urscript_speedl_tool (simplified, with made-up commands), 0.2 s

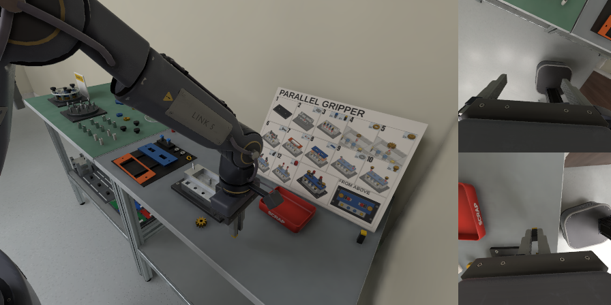R 30 429 361, 3 100 1, -62 3 -78, 11. L -651 264 670, 0 100 0, 91 0 -41, 110. Base. Camera 494, 2 53 85, 100 -4 0

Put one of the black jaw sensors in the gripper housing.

right: speedl(in_tool([-0.112, -0.064, -0.048, 0.17, 0.05, -1.65]), a=5)
right: rq_move(255)
left: speedl(in_tool([0.002, 0.000, 0.001, 0.00, 0.00, 0.00]), a=5)
left: rq_move(0)
set_base([0.000, 0.000, 0.00])
